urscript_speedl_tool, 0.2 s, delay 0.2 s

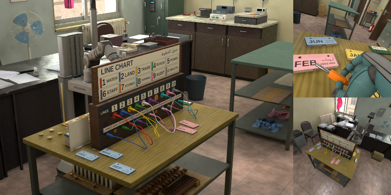R -83 898 2621, -18 88 43, 91 -2 42, 2, tips 15 28 90, 15 49 91, 6 37 55. Base. Camera 942, 0 32 95, 100 1 0

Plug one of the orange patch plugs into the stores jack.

speedl(in_tool([0.116, 0.024, -0.189, -0.38, -0.05, 0.21]), a=5)
rq_move(255)
set_thumb([0.000, 0.000, 0.000])
set_index([0.000, 0.000, 0.000])
set_middle([0.000, 0.005, -0.007])
set_base([0.000, 0.000, 0.00])
